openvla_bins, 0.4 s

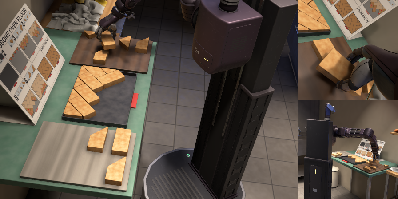R -193 -279 1824, -8 75 65, -94 16 -30, 49, tips 13 9 105, 20 70 106, 5 70 105, -8 34 48, -18 34 43. Base. Camera 1876, 8 -75 -65

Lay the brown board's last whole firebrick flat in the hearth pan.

133 164 87 135 61 70 109 128 128 128 128 128 128 128 128 128 127 129 127 128 128 128 128 128 128
